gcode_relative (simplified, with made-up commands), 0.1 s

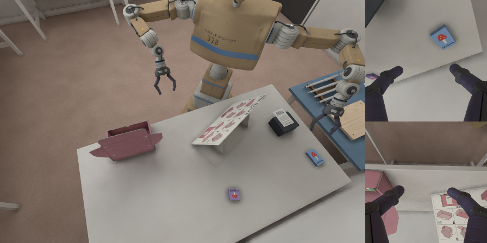R 371 -226 141, 41 42 -81, -71 70 0, 72, tips 0 -45 146, 0 44 147. L 279 655 179, 54 11 -84, -21 98 0, 78, tips 0 47 146, 0 -47 147. Base. Camera 979 138 1023, -45 -18 -88, -42 91 2

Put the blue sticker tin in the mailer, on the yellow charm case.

T1 G91 G1 X0.0 Y0.0 Z0.0 A0.0 B0.0 C0.0 S71.6
T2 G91 G1 X4.3 Y5.9 Z-12.1 A0.1 B0.2 C4.1 S78.1
